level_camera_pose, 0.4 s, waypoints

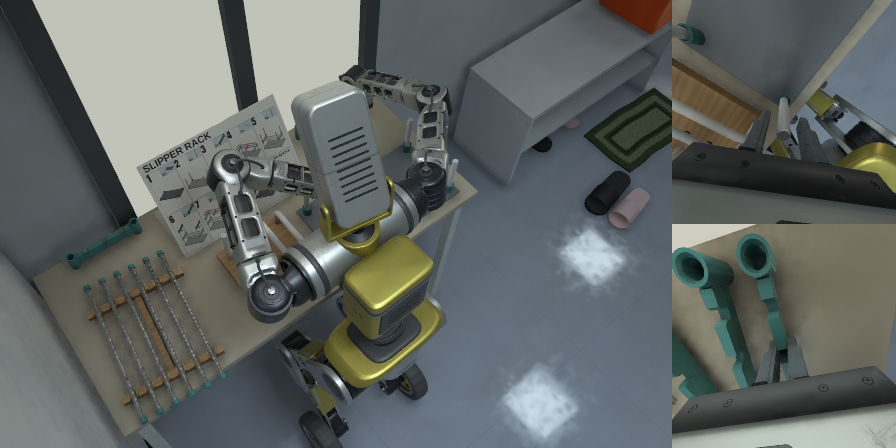R 55 1547 1333, 1 100 0, 80 0 59, 12. L 33 1445 869, 0 100 0, 87 0 -50, 38. Base. Camera 1573, 0 85 53, 100 0 0
R514887583501600500580500559012 L508861467500600500587500450038 B500500500

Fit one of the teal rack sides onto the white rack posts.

R519874580500600500581500559000 L504851468500600500587500450041
